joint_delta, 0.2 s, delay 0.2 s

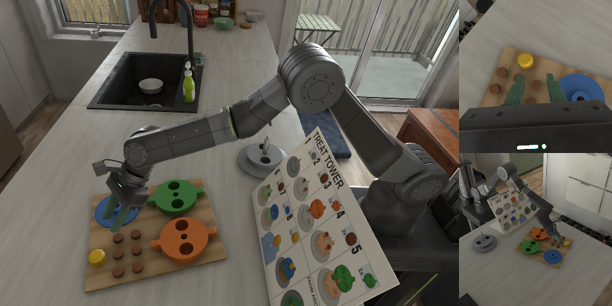R joints -7 58 50 27 45 -49, 818 102 92, 44 37 -82, 65 -76 0, 38. Torso joints 527. Base. Camera 559 536 697, -3 -76 -65, -100 0 5

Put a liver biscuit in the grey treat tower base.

R506545497539479430500
